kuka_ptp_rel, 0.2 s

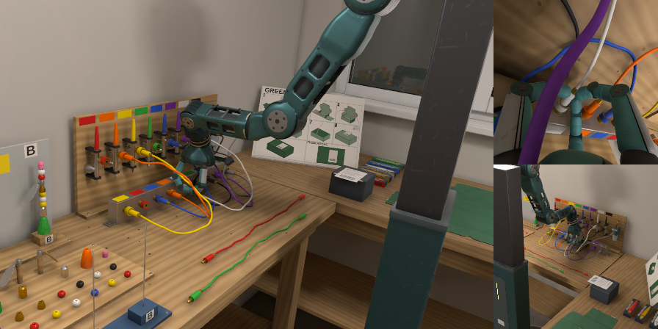R joints 0 21 67 -28 -85 -89, 506 -20 880, 4 21 -98, -3 98 21, 6, tips 0 -17 136, 7 4 135, -8 5 136. Torso joints 836. Base. Camera -168 1000 1403, 42 -85 -32, -88 -47 10

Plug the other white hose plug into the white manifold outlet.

PTP_REL {A1 -0.02, A2 -0.75, A3 1.29, A4 0.02, A5 -0.43, A6 -0.21}
GRIP(10.5)
